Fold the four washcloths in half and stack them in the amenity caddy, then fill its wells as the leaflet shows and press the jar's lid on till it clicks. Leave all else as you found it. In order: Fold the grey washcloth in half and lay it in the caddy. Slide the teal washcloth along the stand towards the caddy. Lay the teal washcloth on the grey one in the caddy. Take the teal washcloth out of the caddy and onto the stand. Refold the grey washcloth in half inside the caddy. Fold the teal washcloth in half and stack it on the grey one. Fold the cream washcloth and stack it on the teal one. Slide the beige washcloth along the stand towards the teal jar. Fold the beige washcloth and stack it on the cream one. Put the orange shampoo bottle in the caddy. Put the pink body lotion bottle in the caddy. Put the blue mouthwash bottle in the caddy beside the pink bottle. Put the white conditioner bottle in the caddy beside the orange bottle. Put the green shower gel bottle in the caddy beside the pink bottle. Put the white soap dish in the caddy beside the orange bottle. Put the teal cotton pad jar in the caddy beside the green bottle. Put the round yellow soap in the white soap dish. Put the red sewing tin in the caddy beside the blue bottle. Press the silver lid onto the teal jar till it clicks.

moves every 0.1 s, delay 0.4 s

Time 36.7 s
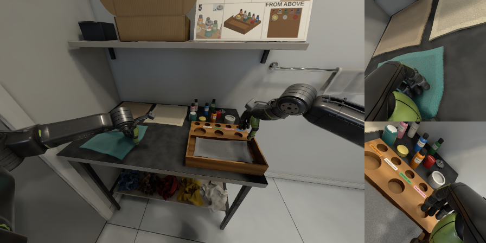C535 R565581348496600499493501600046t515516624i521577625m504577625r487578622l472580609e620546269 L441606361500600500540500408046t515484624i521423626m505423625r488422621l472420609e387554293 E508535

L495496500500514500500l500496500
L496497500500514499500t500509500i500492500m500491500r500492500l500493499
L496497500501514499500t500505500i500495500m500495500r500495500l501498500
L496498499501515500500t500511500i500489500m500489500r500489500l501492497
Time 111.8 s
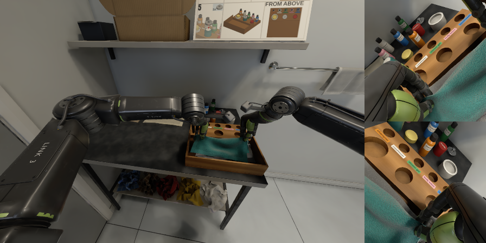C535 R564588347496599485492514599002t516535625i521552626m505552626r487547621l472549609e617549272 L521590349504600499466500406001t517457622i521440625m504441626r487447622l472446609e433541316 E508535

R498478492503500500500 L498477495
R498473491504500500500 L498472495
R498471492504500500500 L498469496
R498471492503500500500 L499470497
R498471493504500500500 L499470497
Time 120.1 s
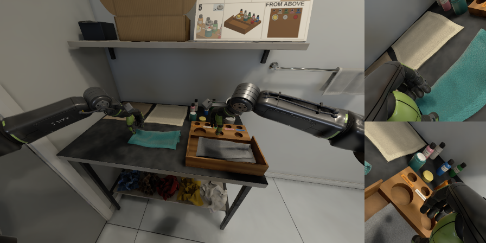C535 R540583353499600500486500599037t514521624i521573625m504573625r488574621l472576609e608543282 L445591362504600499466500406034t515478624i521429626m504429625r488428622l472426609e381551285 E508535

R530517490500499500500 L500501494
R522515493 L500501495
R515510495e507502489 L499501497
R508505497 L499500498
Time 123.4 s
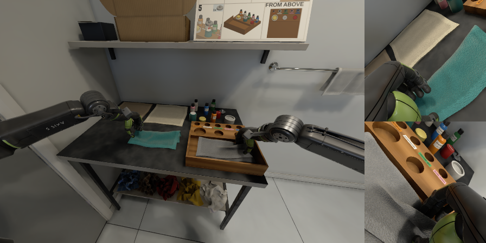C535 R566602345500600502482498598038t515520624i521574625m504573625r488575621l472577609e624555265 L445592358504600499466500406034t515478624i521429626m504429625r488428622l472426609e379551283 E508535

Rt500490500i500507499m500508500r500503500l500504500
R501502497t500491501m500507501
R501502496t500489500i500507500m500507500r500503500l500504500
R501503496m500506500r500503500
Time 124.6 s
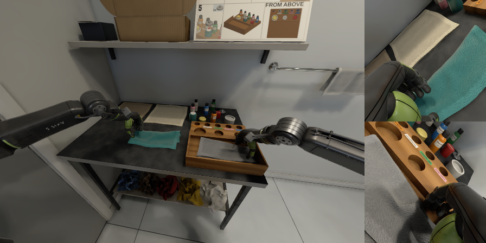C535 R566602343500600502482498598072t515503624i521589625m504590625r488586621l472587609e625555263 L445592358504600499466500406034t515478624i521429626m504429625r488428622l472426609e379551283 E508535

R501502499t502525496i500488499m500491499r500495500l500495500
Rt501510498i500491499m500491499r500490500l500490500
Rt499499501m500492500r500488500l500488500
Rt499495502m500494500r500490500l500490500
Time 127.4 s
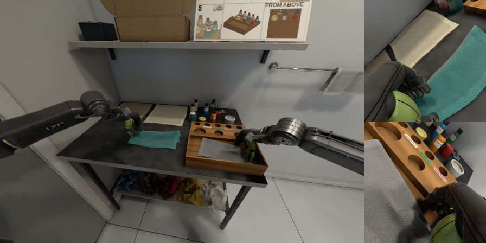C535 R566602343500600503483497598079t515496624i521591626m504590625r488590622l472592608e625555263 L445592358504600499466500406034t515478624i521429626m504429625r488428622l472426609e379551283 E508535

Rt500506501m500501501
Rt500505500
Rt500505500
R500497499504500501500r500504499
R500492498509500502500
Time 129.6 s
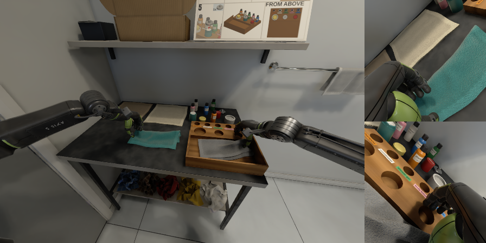C535 R568599357497598522486478597072t515503624i521591626m504590626r488591621l472592608e623556265 L445592358504600499466500406034t515478624i521429626m504429625r488428622l472426609e379551282 E508535

R500484499496501500500t500502500i500496500m500495500r500495500l500495500 L536480490
R500486498496501500500t500501500i500496500r500496500l500500499 L540485490
R500490496496502500500t499500500i500496500m500495500r500495500 L542491490
R499493494495502501500t500501500m500495500l499503498 L543495489e522491522
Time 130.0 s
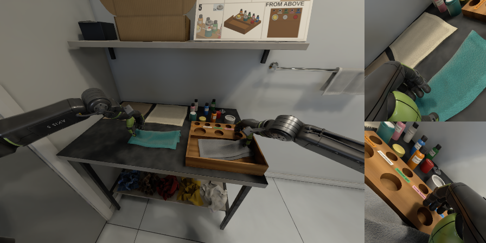C535 R568596357497598521487479597068t515507625i521590626m504589626r488588621l472588610e623554266 L450588357504600499466500406035t515478624i521428626m504428625r488428622l472426609e382549286 E508535

R499493492496501501500i500496500m500495500r500495500l499498498 L544496489e524490522
R499494490496501501500t500503500i500495500m500495500 L545496489e528490523
R499495489496501501500m500495500r500496500l499507498 L545497489
R498496490496501500500i500495500 L544499489
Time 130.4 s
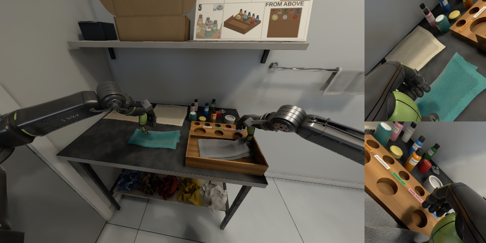C535 R568592356497599514489485598057t515511625i521584626m504583626r488582621l474583611e622552267 L467583353504600499466501406036t515479624i521427626m504428626r488427622l472425609e390546295 E508535

R498498490496501500500t500504500i500495500m500496500r500496500l500508499 L545499489
R498499490496501500500t500505500 L545501488
R498499490496501501500i500496500m500497500r500496500 L546503487
R497498490497501501500t500504499r500498500l500498501 L544505487
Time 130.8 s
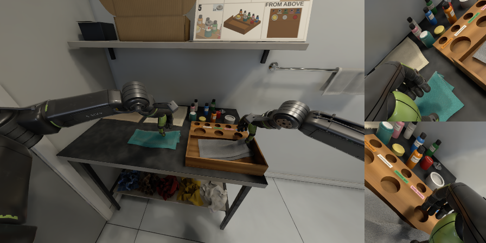C535 R567590352496600508491491599049t515514625i521579626m504577626r488578621l472586609e622550266 L487582349504600499466501406036t515479624i521427626m504428626r488427622l472425609e404542306 E508535

R497498490498501500500t501512498i500492499m500496499 L540507488
R497500490t500502500i500499500m500499500l500485500 L531511489
R498502491l500486500 L523515490
R498502492 L515516493
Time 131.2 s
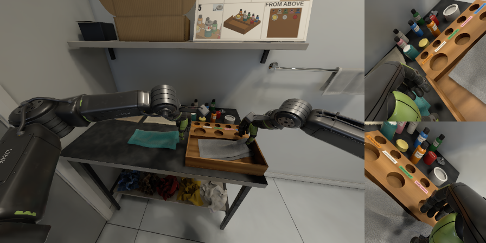C535 R566590348495600502493497600040t515519625i521573626m504573626r488574621l472590609e622550266 L507583344504600499466501406036t515479624i521427626m504428626r488427622l472425609e421541313 E508535

R498502494 L508514495
L503508497
hold
hold
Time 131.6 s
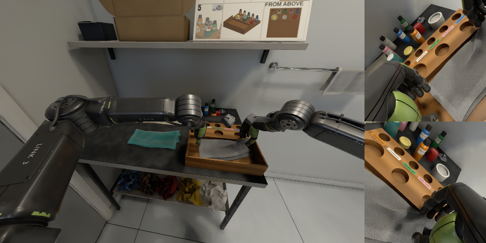C535 R566591344496600501493498600034t515523625i521571626m504572625r488573621l472576609e623550264 L519589340504600500466501406036t515479624i521427626m504428626r488427622l472425609e431543316 E508535

R499499499
hold
hold
L498499500
hold
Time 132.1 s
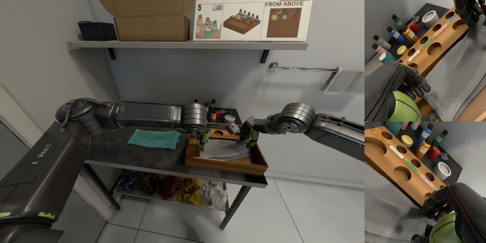C535 R565591343496600501493499600035t515522625i521572626m504572625r488573621l472575609e623550264 L521592339504600500466501406036t515479624i521427626m504428626r488427622l472425609e432544317 E508535

L498499499
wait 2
R499507500r500499500l500499500 L502508498i500501500l500501500
R499516501 L504517496501500499500
R499521502501500500500e500504500 L505520495
R499519503e499506500 L505518495e505509502
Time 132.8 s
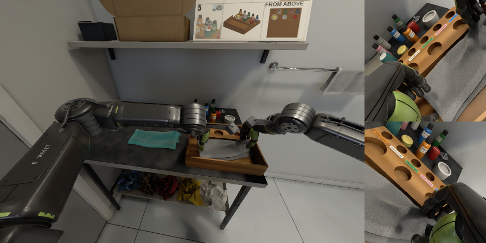C535 R565591343496600501493499600035t515522625i521572626m504572625r488573621l472575609e623550264 L521592339504600500466501406036t515479624i521427626m504428626r488427622l472425609e432544317 E508535

R498513501e499506502 L502514496e505504501
R499509500 L500509498e501504501
R499508499 L499507499e502504500
R499506499 L499504500e501503500
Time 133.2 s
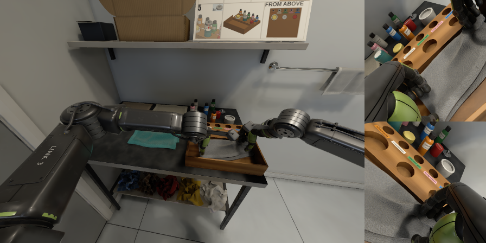C535 R565598344495600502493498600035t515521625i521572626m504572625r488572621l472574609e623552264 L523598338505600500466502406036t515479624i521428626m504428626r488427622l472426609e434547317 E508535

R500505498499500500500 L499502500
Ri501500500 L499500500
Rm499502501r499501500
Rt500501499
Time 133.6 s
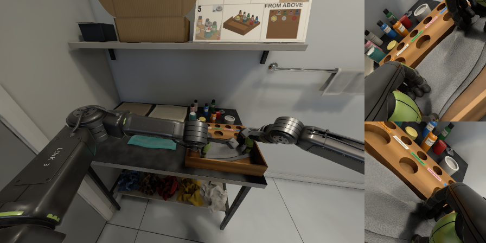C535 R565601345495600503493497600035t515521625i521572626m504570625r488572621l472574609e623554264 L523603337505600501466502406035t515479624i521428626m504428625r488427622l472426609e435548318 E508535

Ri500501500m499503501 Lt500499500
R500503499r500501501
Rt500502500i500498500m500500501r500499501l500498500 Lt500498500i500502499m500502500r500503500l500502500
Rt500507499i500496499m500499500r500494500l500494500 Lt500493499i500505499r500507500l500506500
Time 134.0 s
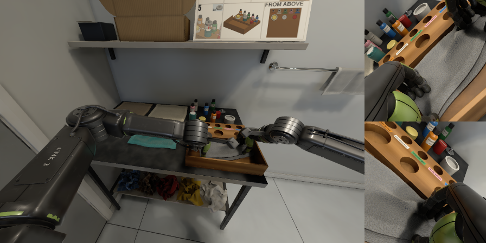C535 R565602345495600503493497600034t515522624i521571625m504571625r487572621l472574609e623554264 L523603338505600501466502406035t515478624i521429626m504428625r488427622l472426609e435549318 E508535

Rt501518496i500491498m500496499 Lt501484496i500510498m500505499l500506500
Rt502527491i499486496m500493498r500494500l500495500 Lt502475493i500513497m500507498r500505500l500505500
Rt502522493 Li500511497r500503500l500503500
Rt502515494i500489497m500495499r500496500l500497500 Lt501485495i500510497m500506498r500504500l500504500
Rt501511496m500495500r500496500l500497500 Lt500493498i500507499m500505500r500504500l500504500
Rt501514495i500488497m500494500l500496500 Lt501491497i499509498m500505500r500504500l500504500
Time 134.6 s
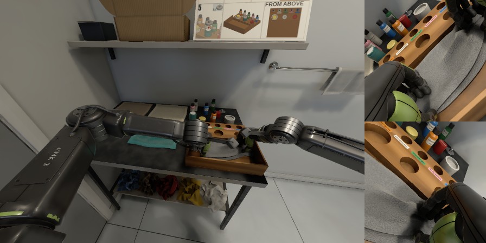C535 R565602345495600503493497600013t516537621i521564624m504566623r487567622l472569609e623554264 L523603338505600501466502406014t516464621i521437624m504432624r488434622l472432609e435549318 E508535

Rt501514494i499487496m500494499r500497500l500496500 Lt501490496i499510497m500505499r500503500l500503500
Rt501515494i499487497m500494499r500497500 Lt501487494i499512496m500506498r500504500l501504500
Rt502516493i499486496m500493498r500496500l500497500
Ri500486496l500497500 Lt502484493i500514496m501506499
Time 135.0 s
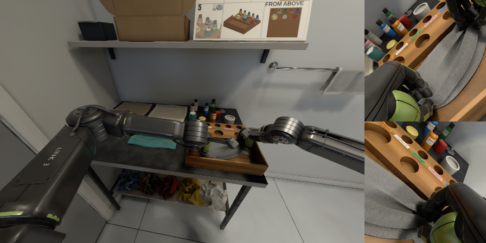C535 R565602345495600503493497600006t517542620i521562624m504563624r487563622l472565609e623554264 L523603337505600501466502406004t517457620i521440624m504438624r488438622l472436609e435549318 E508535

Rt502517492i500485495m501493498r500496500l500497500 Lr500502500l500501500
Rt502518492i500485495l500497500 Lt502483492i500515495m500506499r500502500l500502500
Ri499485495m501493498 Lt501481491i499516494m500506498r500503500l500503500
Rt502519492i499484495m500493498r500498499l499498500 Lm500506498
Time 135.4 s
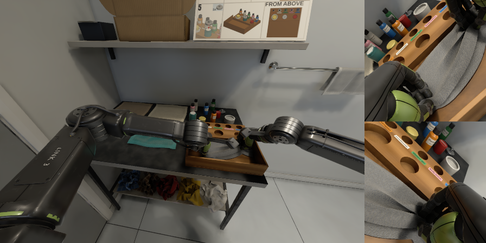C535 R565602345495600503493497600003t516543620i520561625m504561624r487560622l473561609e623554264 L523603337505600501466502406002t517457620i521441624m504441623r488442622l473440609e435549318 E508535

Rt502519491i499484494r500498499l499498500 Lr500502500l500502500
Rt502520491m500493498r500497500l499498500 Lt501480491i498516494m500506498
Rt502521490i499483493m500492497r500497500l499498500 Li498517494r500501500l500501500
R500501498 L499498499r500501500l500501500
R500498498l499498500 L499495499t502479490i499518493m501507497r500502500l500501500
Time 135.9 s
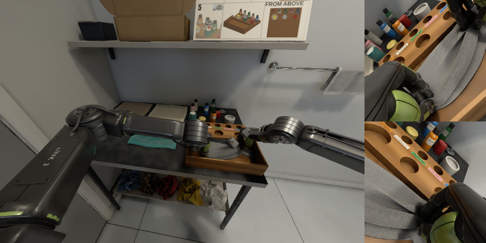C535 R565602345495600503493497600002t517542621i521560625m504559624r487557622l473558609e623554264 L523603337505600501466502406000t517457621i522441625m504443624r488445622l473444609e435549318 E508535

R500494497 L499491501l500502500
R500489496 L498487502i499519493
R500484495r500498500 L497484503
R499481494m501493497 L497482504t502478490r500501500
R499485495t502517493i501485495m501494498 L498485503t502477489m500507497
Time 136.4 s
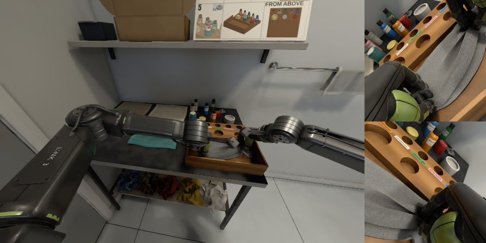C535 R565601344495600502493498600001t516543621i519560625m504558624r487555622l473556609e623553264 L523602337505600500466502406000t517457622i521441625m504443624r488447622l473445609e435548318 E508535

Rt501509497i501489497m501496499 Li499519492l500501500
Rt500506498i501491497m500497499l500499500 Lm500508497r500501500
R498498500t500508497i500490497m500496499r500499500l500498500
Rt500510497i499490497 L499499500i500520492
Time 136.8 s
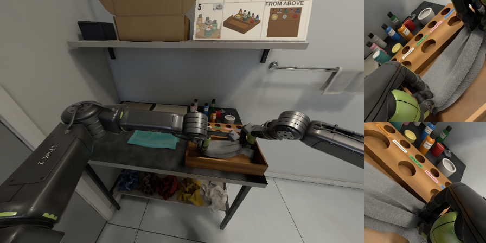C535 R565595342495600502493497600000t516543621i519560625m504557624r487553622l472556609e624551263 L523595339505600501466502406000t517457622i521441626m504444624r488448622l472446609e434545317 E508535

Ri499490497
Rt500512496i499490497
Ri500489496m500496498r500499500l500499500 Lt502476488r500501500l500501500
Rt500513495m500495498
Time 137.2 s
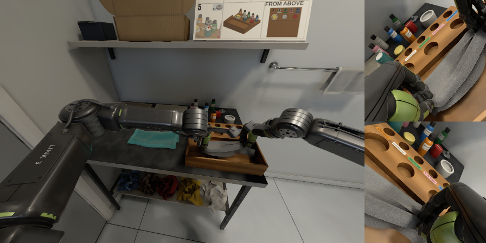C535 R565594342495600502493498600001t517541622i521558625m504557625r487553622l472554609e624551263 L522595339505600500466502406000t516457622i520441626m504444625r488449622l472447609e433545317 E508535

Rt500514494i499488496
Lm501508497
R499497499t501515494i499488496m500495498r500499500 L499497500
R498492500499500500500t501516493i499487495 L498493502499500500500
R497487500t501517493m501495498 L497487504i497519492
R496481501499500500500i499486495m501494498l500499500 L496481507
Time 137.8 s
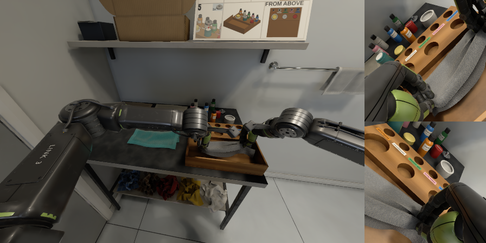C535 R565594342495600502493498600000t516542623i521557626m504556625r487551622l472553609e624551263 L522595339505600500466502406000t517457622i523443626m504445625r488450622l472448609e433545317 E508535

R497479501499500500500t501518492 L496478510499500500500
R497477502t501519491m500494497 L496477511
R497478503t501520491i499485494m500494497r500499500e496489505 L496478511i499520492
R497478503t501521491e495489506 L496478511
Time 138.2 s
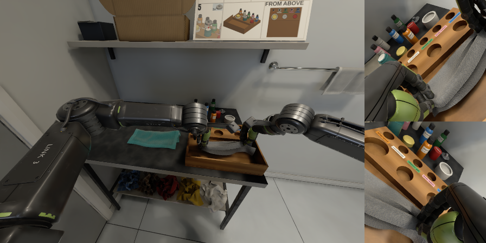C535 R564590343495600501493499600000t516542623i521557626m504555625r487551622l472553609e623549264 L522590341505600500466501406000t516457622i521442626m504445625r488450622l472448609e433542317 E508535

R497479504e495491506 L497480512
R498482503t502522490i499484494m501493497e496492504 L498482511
R499484503t502523490l500499500 L498484510r500501500
R498488502t502523489i499483493 L498489507
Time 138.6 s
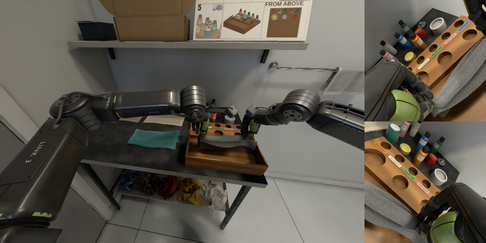C535 R563581344495600500493500600000t516542623i521557626m504555625r487550622l472552609e621546266 L520581347505600498466500406000t516457622i520442626m504445625r488450622l472448609e432539316 E508535

R498492501t502524489r500499500 L499492504
Rt502525488i498482492m500491496
hold
R499498499t502526487
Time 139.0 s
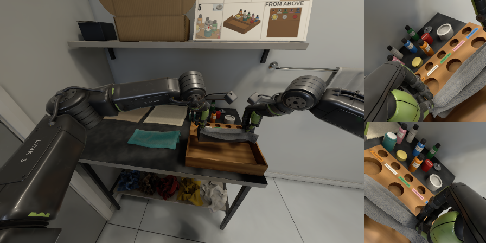C535 R563574346495600500493500600000t517542623i521557626m505555625r487550622l472551609e620542268 L520575351504600498466500406000t516457622i520443626m504445625r488451622l472448609e433536315 E508535

Ri500481492
Rt503527487
Rt503527486i500480492
hold
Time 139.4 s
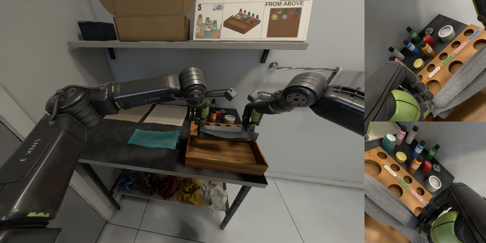C535 R563574346495600500493500600000t516542623i519557626m504554625r487549622l473551609e619542268 L520574352505600499466500406000t516457622i520443626m504445625r488451622l472448609e433536315 E508535

R498499499
Rm501491496l500499500
hold
hold
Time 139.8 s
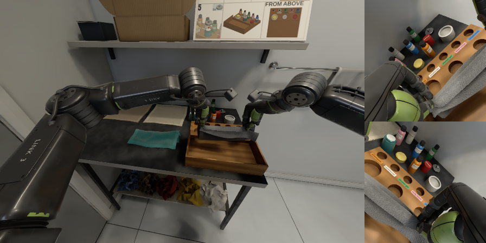C535 R563574346495600500493500600000t515542623i517557626m504554625r487549622l473551609e619542268 L520574352505600499466500406000t516457622i520443626m504445625r488451622l472448609e433536315 E508535

hold
hold
hold
hold
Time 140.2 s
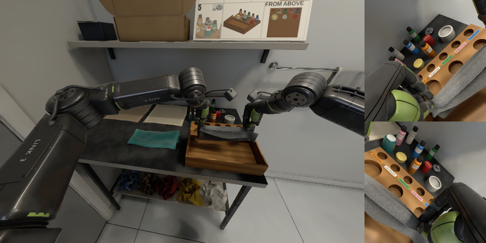C535 R563574346495600500493500600000t515542623i517556626m504554625r487549622l473550609e619542268 L520574352505600499466500406000t516457622i520443626m504445625r488451622l472448609e433536315 E508535

hold
hold
R501502505 L500502506
R502506511 L501507512
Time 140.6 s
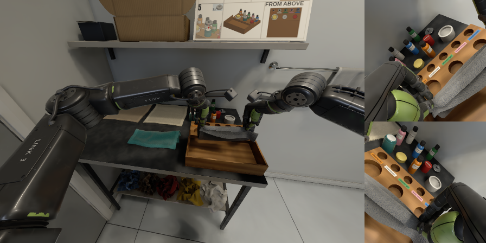C535 R563574346495600500493500600000t515542623i517556626m504554625r487549622l473550609e619542268 L520574352505600499466500406000t516457622i520443626m504445625r488451622l472448609e433536315 E508535

R503511515 L501512516
R502515515 L501515517
R502517512t504528486 L501517513
R501518507500500499500 L500517507
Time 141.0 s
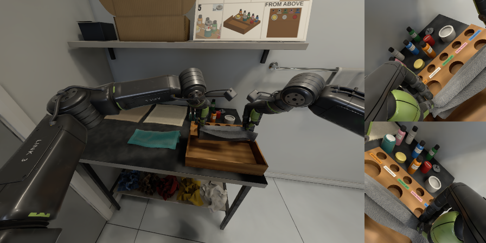C535 R563575348495600500493499600000t515542623i517556626m504554625r487549622l473550609e619543269 L521576354504600498466500406000t516457622i520443626m504445625r488451622l472448609e434537316 E508535

R500520502498500499500 L500518503499500501500
R499521499497500500500 L499518499497500501500
R499519495495500500500 L498517493495501502500
R498515490493500499500 L497515488494501502500
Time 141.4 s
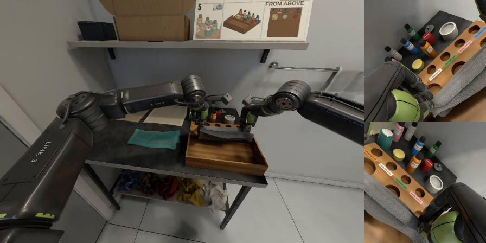C535 R564582353496600500493500600000t515542623i517556626m504554625r487549622l473550609e617546272 L521583360504600498466500406000t516457622i520443626m504445625r488451622l472448609e436541316 E508535

R496510485492500499500 L497512483493500503500
R496508482491499500500e499497501 L496511480492500503500
R497507482491499500500 L496509478492500503500
R496506482492500499500 L496508479492500503500
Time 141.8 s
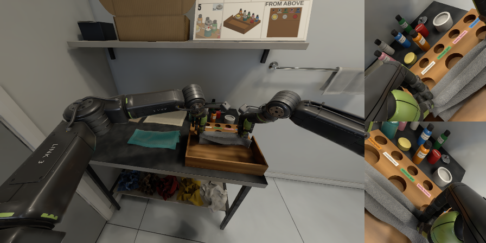C535 R564591351496600492493508599000t515542623i517556626m504554625r487549622l473550609e617549273 L521591357502600492465493407000t516457622i520443626m504445625r488451622l472448609e436544317 E508535

R496505484494500499500 L496506481494501502500t503475488
R497504487495500500500 L496505483495501502500l500501500
R498503490496500500500 L497503487
R498502493 L498502491498500501500m500508496
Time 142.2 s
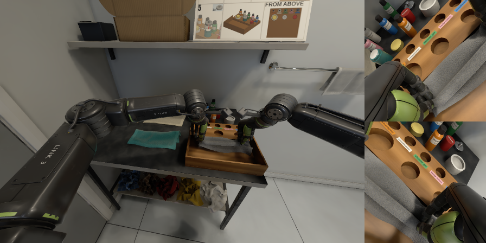C535 R563595344497598480492520598000t515542623i517556626m504554625r487549622l473550609e617548273 L520596348497598480466480408000t516457622i520443626m504445625r488451622l472448609e437546317 E508535

R499500496 Li500521491
L499500498
L499499499
hold
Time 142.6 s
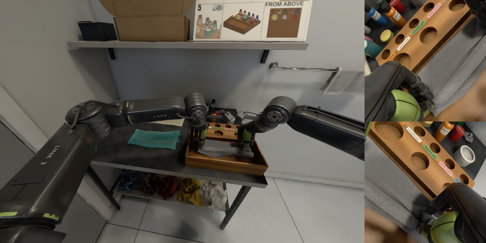C535 R562597339497597474492525596000t515542623i517556626m504554625r487549622l473550609e618549272 L519598343495597475466475409000t516457623i520443626m504445625r488451622l472449609e436546317 E508535

hold
R500496499 L499497500
R500493499 L499496500
R500491500 L499495499
R500489500 L499494499
R501488499 L499493500
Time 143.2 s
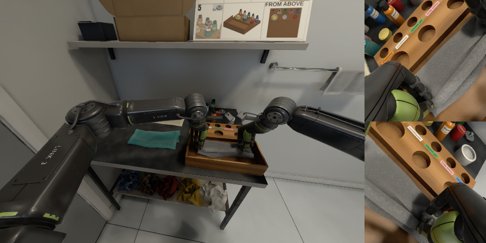C535 R562597339497597474492526596000t515542623i517556626m504554625r487549622l473550609e618549272 L519598342495597475466474410000t516457623i518443626m503445625r488451622l472449609e436546317 E508535

R501488499 L498493500
R500491499 L498495500
R500494500 L498497500
R500496500
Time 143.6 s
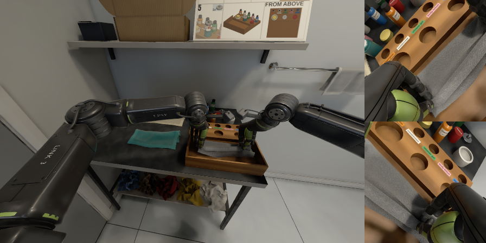C535 R562593339497597474492525596000t515542623i517556626m504554625r487549622l473550609e618547272 L519596342495597475466474410000t516457623i518443626m503445625r488451622l472449609e436545317 E508535

hold
hold
hold
hold
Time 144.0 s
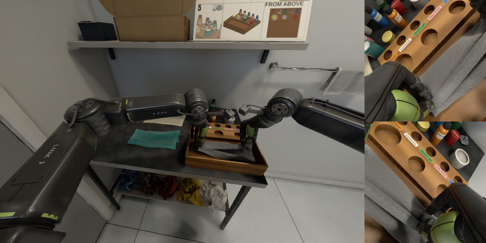C535 R563590339497597474492525596000t515542623i517556626m504554625r487549622l473550609e617546272 L519594343495597475466475410000t516457623i518443626m503445625r488451622l472449609e436545317 E508535

R500492500502500500500 L498492502502500500500
R501484502504500500500 L498483505504500499500
R502475503506500500500 L499473506506499498500
R502470503507500500500 L499467507507499497500
R502467503508500500500e501488495 L499464506507500497500
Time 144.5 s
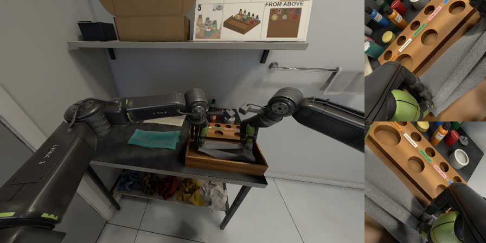C535 R563589339497597475492525597000t515542623i517556626m504554625r487549622l473550609e618546271 L519593343495597475466475409000t516457623i518443626m503445625r488451622l472449609e436544317 E508535

R501468502508501500500e501488495 L498463506507500498500
R500468501507501500500e500488496 L498463505507500498500
R500467501506500500500 L498463503506499498500
R500467500505500500500 L498464501505499498500
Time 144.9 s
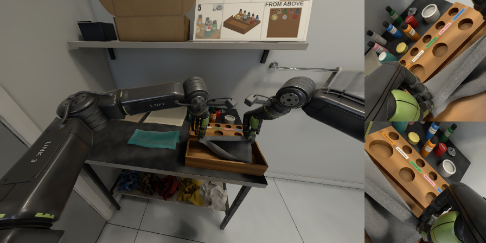C535 R564578341496599485492515599000t515542623i517556626m504554625r487549622l473550609e618542270 L520581346499599484465485407000t516457623i518443626m503445625r488451622l472449609e435538316 E508535

R499466497504500500500 L498462498504500498500
R499465493504500500500 L497463494504500499500
R498465491503500500500 L496465491503500499500
R498468489502500500500 L496468489502500499500
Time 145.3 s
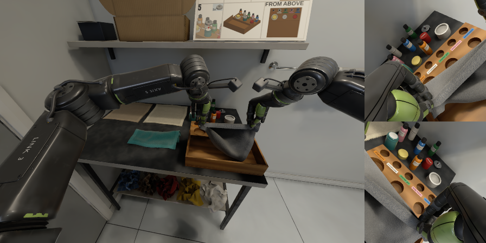C535 R564564342496600494493506600000t515542623i517556626m504554625r487549622l473550609e618538268 L520565349502600493466494406000t516457623i518443626m503445625r488451622l472449609e435531314 E508535

R497472488502500500500 L496472489502500500500
R498478490 L497479490
R499484492 L497485492
R499491495 L497491495
